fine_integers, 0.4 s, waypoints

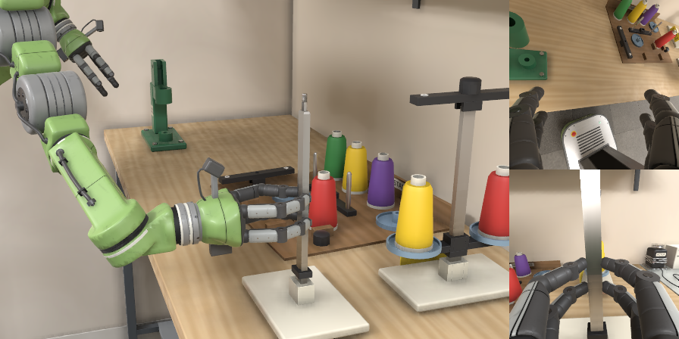R 364 -670 163, 98 -21 3, -21 -98 1, 14, tips 19 -15 147, 18 16 146, -18 16 146, -18 -14 146. L 332 186 211, 45 -47 -76, -32 -88 35, 126, tips 18 74 147, 18 -74 147, -18 -74 147, -18 74 147. Base. Camera -117 -1440 516, 45 84 -31, 88 -47 -1
36393,-66964,16278,20703,-2089,21354,1445,1851,-1482,14659,1842,1563,14640,-1842,1603,14650,-1842,-1431,14571,33175,18649,21144,25702,-3040,7459,12610,1842,7402,14657,1842,-7408,14653,-1842,-7408,14653,-1842,7410,14653,0,0,0

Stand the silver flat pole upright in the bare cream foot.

36419,-67060,16081,20715,-2134,21368,4,1842,-114,14090,1942,-400,13813,-1742,-516,13684,-1742,374,13784,33186,18638,21145,25695,-3036,7461,12610,1842,7402,14656,1842,-7410,14652,-1842,-7410,14652,-1842,7410,14652,0,2,1
